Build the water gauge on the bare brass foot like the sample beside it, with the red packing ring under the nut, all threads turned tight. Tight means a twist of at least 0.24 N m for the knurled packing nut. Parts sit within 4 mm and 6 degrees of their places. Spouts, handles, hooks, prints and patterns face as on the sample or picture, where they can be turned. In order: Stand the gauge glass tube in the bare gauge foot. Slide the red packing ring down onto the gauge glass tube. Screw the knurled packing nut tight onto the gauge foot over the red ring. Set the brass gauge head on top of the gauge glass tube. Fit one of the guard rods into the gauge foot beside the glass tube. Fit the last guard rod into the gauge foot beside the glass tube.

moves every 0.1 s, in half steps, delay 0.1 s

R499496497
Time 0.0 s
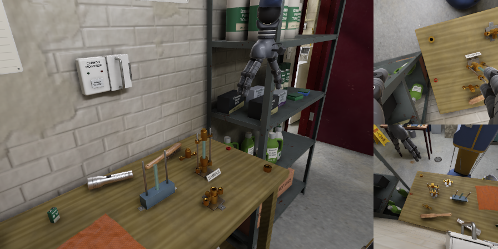C523 R571554468499600500410500457152t500408677i515590678m485590678e668455416

B500501504
B498505513
R496498495 B497509527
B495514540
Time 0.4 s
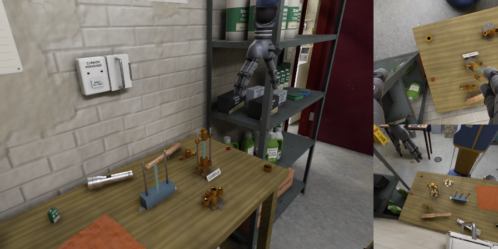C523 R562554466499600500411499454152t500408677i515590678m485590678e660455418

B494518551
B492521560
B491523569
B490525574
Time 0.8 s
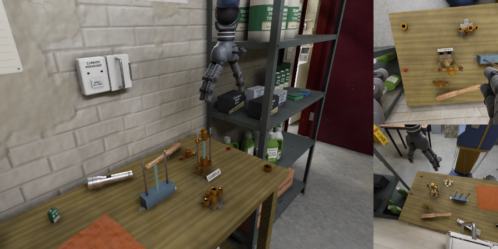C523 R521554452499600500421500439152t500408677i515590678m485590678e626455422

B490526575
B490526576
B491525573
B492523567
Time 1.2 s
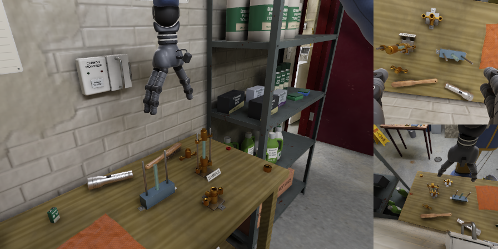C523 R475554425500600500436500423152t500408677i515590678m485590678e584455419

B493521559
B494517550
B495513538
B497509525
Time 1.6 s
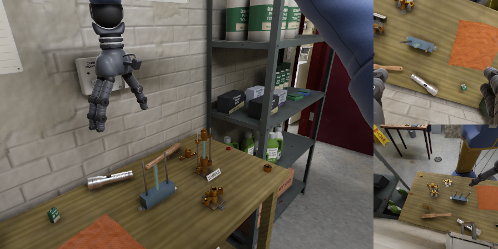C523 R447554402500600500449500414152t500408677i515590678m485590678e557455412

B499504512
hold
hold
hold
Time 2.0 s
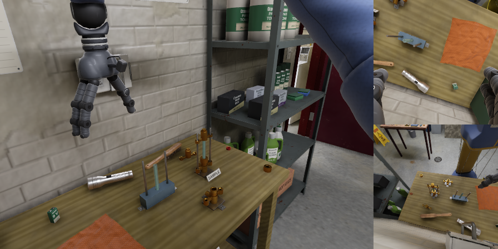C523 R444555399499600500451499413152t500408677i515590678m485590678e553455411

hold
R505504498500490500500t500503500i500497500m500497500e505494496
R514514508500480500500t500512500i500489500m500489500e514486492
R519518511499476502500i500488500m500488500e517494498
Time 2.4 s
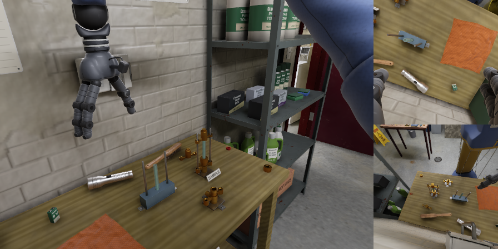C523 R445556399500600500457500410151t500412677i515586679m485586679e554453410

R521520512497474501500t500510499i500489499m500489499
R520522514498474499500t500508499i500490499m500490499
R518520513500474500500t500507500i500489500m500489500
R517520510499474502500t500506500i500488500m500488500
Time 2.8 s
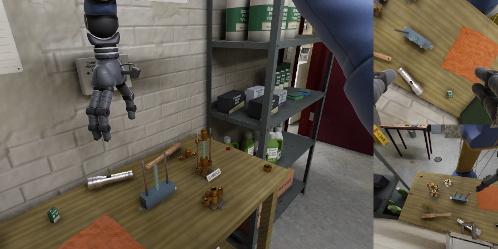C523 R450562403500600498478498402121t500426677i515570678m485570678e558454411

R519520511497474501500t500506500i500487500m500487500
R520520514498474499500t500507500i500488500m500488500
R518520513500474500500t500508500i500488500m500488500
R517520510500474500500t500508500i500488500m500488500
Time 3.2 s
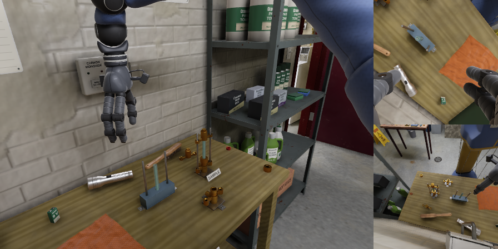C523 R453566406500600497495497400102t500433677i515557678m485557678e561455413

R519520511498474499500t500509500i500488500m500488500
R519520511498474499500t500509500i500488500m500488500e508516514
R518522513500472500500t500510500i500488500m500488500e507520516
R518522513500472500500t500510500i500488500m500488500e507526520
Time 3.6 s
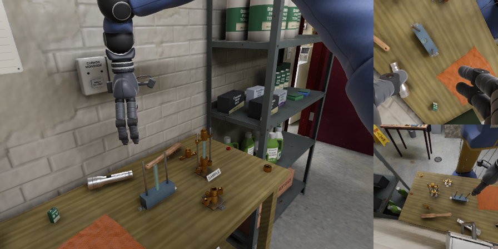C523 R457572409501600496515496401077t500444677i515543678m485543678e563458415

R519520511498474499500t500510500i500488500m500488500e507526520
R519518511498474499500t500512500i500488500m500488500e506518515
R519520511500474500500t500512500i500488500m500488500
R517520510500474500500t500512500i500489500m500489500
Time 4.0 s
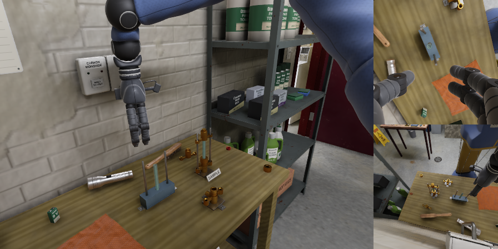C523 R461577412502600496535495406050t500457677i515529678m485529678e565461418

R519520511499474497500t500512500i500495500m500495500
R518520513499474497500t500512500i500496500m500496500
R516520512500474500500t500512500
R518522513500474500500t500503499i500496499m500496499
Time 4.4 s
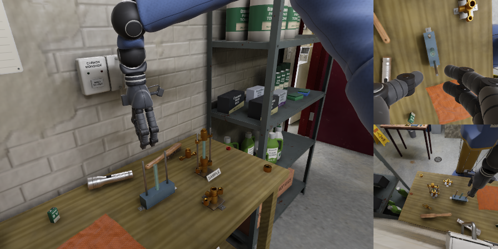C523 R465582415504600496553494415029t500471677i515522678m485522678e566462419

R521520512500474500500t500511496i500489497m500489497
R517518510500476500500t500502500i500499500m500499500
R516516509499478497500t500510497i500495498m500495498
Rt500498502i500505502m500505502
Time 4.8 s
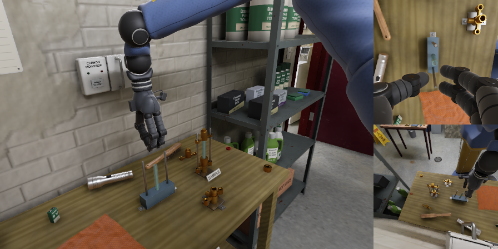C523 R468587419506600496567493426017t500478675i515517677m485517677e567463419

R503500499500496500500t500499501i500504501m500504501
Rt500497502
hold
hold
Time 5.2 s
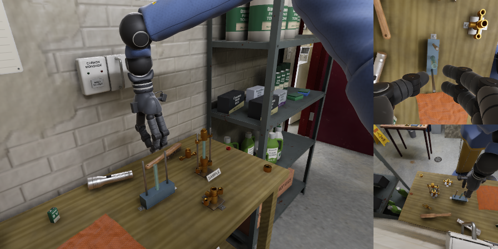C523 R469587419506600496569493428022t500477676i515521678m485521678e567463419

R500496496
hold
R500494491
hold
Re499510506
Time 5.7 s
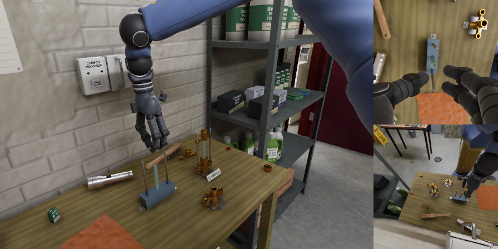C523 R468587418506600496569493428022t500477676i515521678m485521678e567462419

R499496497
hold
hold
R502508497
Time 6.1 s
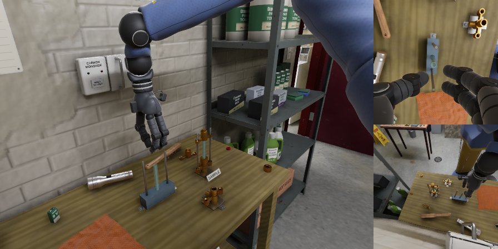C523 R468587418506600496569493428022t500477676i515521678m485521678e567463420

R501522498
R500538500
R499548502
R499550502
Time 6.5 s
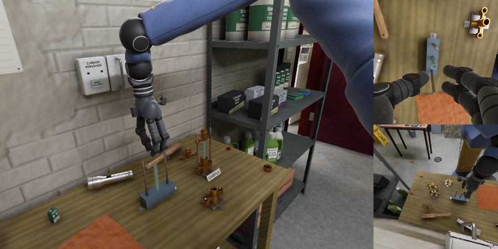C523 R468593419506600496569493428022t500477676i515521678m485521678e565466421

R501544498
R499538497
R502538497e489530515
R502534497e492528514
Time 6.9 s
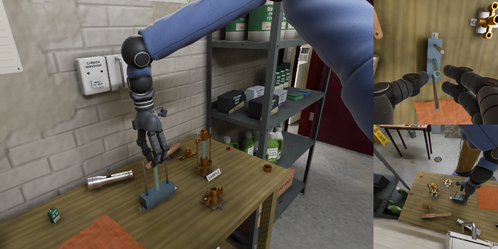C523 R468603419506600496569493428022t500477676i515521678m485521678e562471424

R502528497e496522511
R501516498e494514506
Re497510505
hold
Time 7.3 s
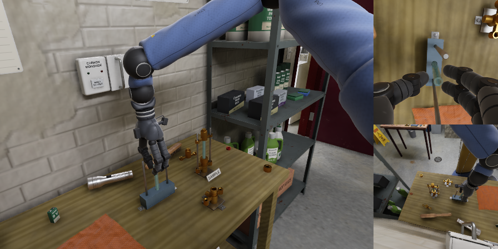C523 R468609419506600496569493428022t500477676i515521678m485521678e561473425

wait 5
R501498498
hold
hold
hold
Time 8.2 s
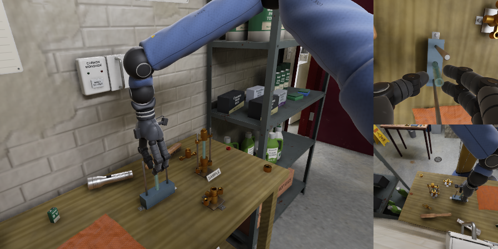C523 R468609419506600496569493428022t500477676i515521678m485521678e561474425

Rt500505500i500495500m500495500
hold
hold
Rt500505500i500495500m500495500
Rt500504500i500495500m500495500
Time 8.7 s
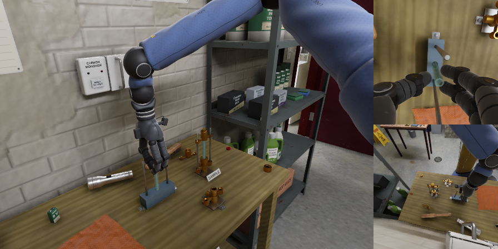C523 R468609419506600496569493428011t500482676i515516678m485516678e561474425

Rt500504500i500495500m500495500
Rt500505500i500495500m500495500
Ri500495500m500495500
Rt500499500i500499500m500495500
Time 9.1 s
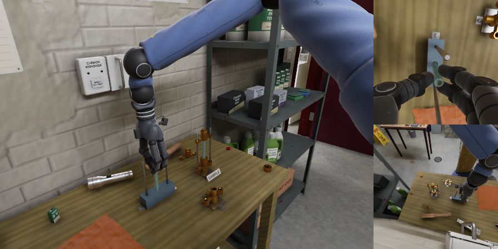C523 R468609419506600496569493428002t500486677i515511679m485511679e562474425

Rt500502499i500498499m500498499
Rt500505498i500496498m500497498
hold
R501490498
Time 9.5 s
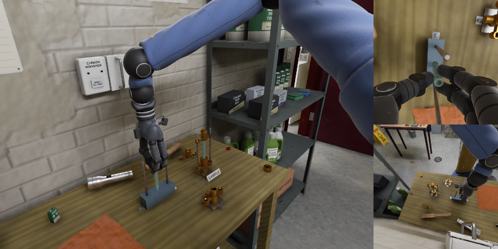C523 R468609419506600496569493428001t500487677i515511678m485510678e561474425

R500476496
R500458496
R499442497m500497499
R501438498t500505498
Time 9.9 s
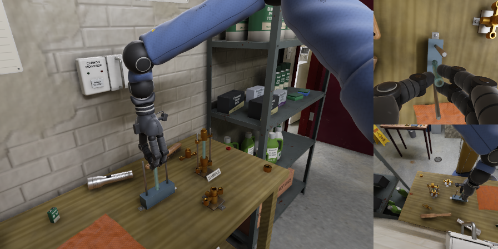C523 R468601419506600496569493428001t500487677i515511678m485510678e564470423

R501450498
R500466496
R499482497
Ri500496498
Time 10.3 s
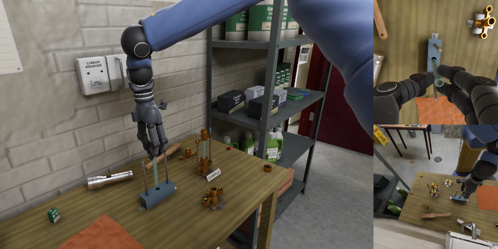C523 R468594419506600496569493428001t500487677i515511678m485510678e565466421

Rm500496498
Rt500505498
hold
R503496495i500496499
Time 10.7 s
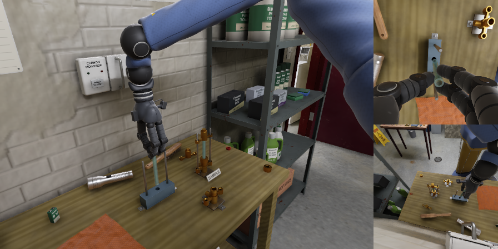C523 R468594419506600496569493428001t500487677i515511678m485510678e565466421

R512492491t500506498
R524488486
R544480479e544506507
R564474476e564508509
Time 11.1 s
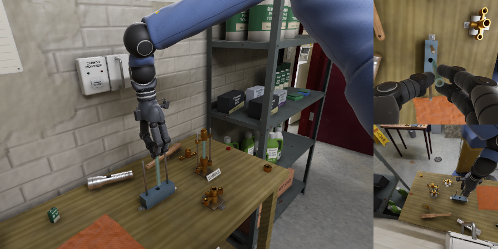C523 R473592417506600496569493428000t500488677i515511678m485510678e571466422

R583470476e585510509
R596470481e597514507
R603474485e604524506
R604480487
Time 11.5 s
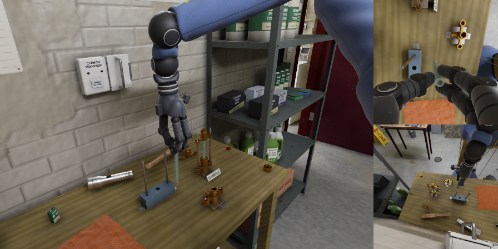C523 R493587413505600496569494428000t500488677i515511678m485510678e593469423

R604490490
R600502494
R585516495e576536499
R565528495e549504486
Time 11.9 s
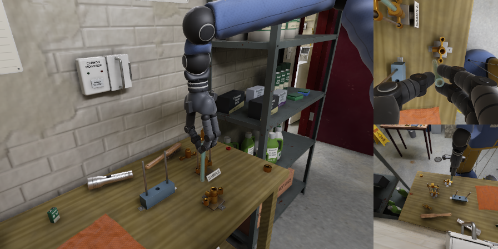C523 R513588412505600496569494428000t500488677i515511678m485510678e615478423

R535530495e517476482
R515526494e497468485
R504514498e493480492
R503504499e499498497
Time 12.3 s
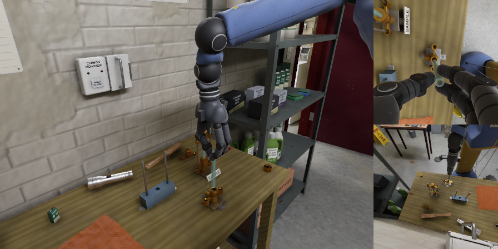C523 R518594412506600496569493428000t500488677i515511678m485510678e616472420

hold
hold
R500500496504500498500e488488498
R499504493505500496500e473472491
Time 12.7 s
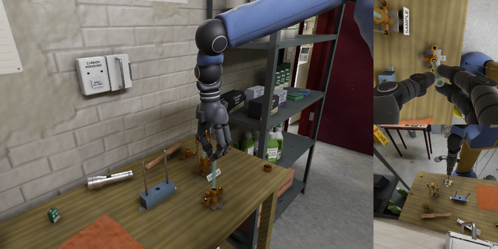C523 R518594412506600497569493428000t500488677i515511678m485510678e615470419

hold
hold
R503496499500500500500
hold
